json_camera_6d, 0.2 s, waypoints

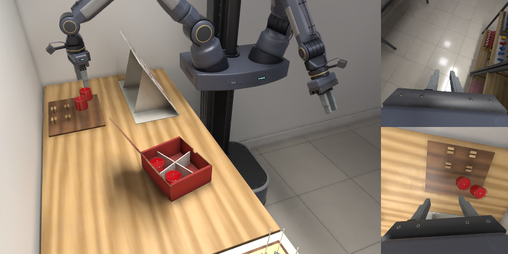R -432 -187 1217, 0 82 58, -57 -47 67, 71. L 508 -67 1099, 36 93 11, -78 36 -51, 26. Base. Camera 726, 0 -82 -58
{"right": {"position": [-0.432, -0.187, 1.217], "rotation": [-0.819, 0.332, -0.467, -0.573, -0.473, 0.669], "gripper": 0.071}, "left": {"position": [0.508, -0.067, 1.099], "rotation": [0.517, -0.100, -0.850, -0.777, 0.363, -0.515], "gripper": 0.026}, "base": [0.000, 0.000, 0.000]}

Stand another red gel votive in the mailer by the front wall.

{"right": {"position": [-0.463, -0.189, 1.257], "rotation": [-0.820, 0.330, -0.468, -0.573, -0.475, 0.668], "gripper": 0.071}, "left": {"position": [0.508, -0.067, 1.099], "rotation": [0.517, -0.101, -0.850, -0.776, 0.363, -0.515], "gripper": 0.026}, "base": [0.000, 0.000, 0.000]}
